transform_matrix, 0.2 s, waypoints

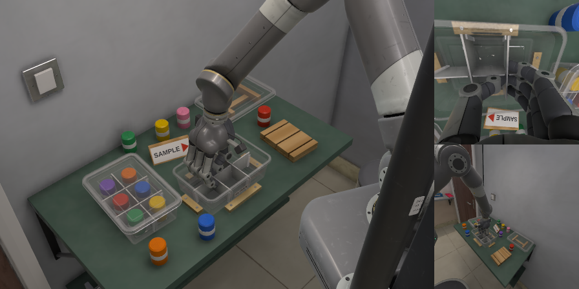R 469 269 51, -6 13 -99, -43 89 14, 0, tips 0 -11 175, 30 8 178, 0 9 177, -30 10 177. Base. Camera -369 475 930, 72 -20 -67, -28 -96 -2
matrix: -0.902 -0.427 -0.063 0.469 -0.432 0.893 0.126 0.269 0.002 0.141 -0.990 0.051; gripper: 0.000; thumb: 0.000 -0.011 0.175; index: 0.030 0.008 0.178; middle: 0.000 0.009 0.177; ring: -0.030 0.010 0.177
base: 0.000 0.000 0.000

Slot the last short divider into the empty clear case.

matrix: -0.902 -0.426 -0.064 0.469 -0.431 0.893 0.126 0.269 0.004 0.141 -0.990 0.052; thumb: 0.000 -0.006 0.173; index: 0.030 0.005 0.177; middle: 0.000 0.005 0.176; ring: -0.030 0.007 0.176
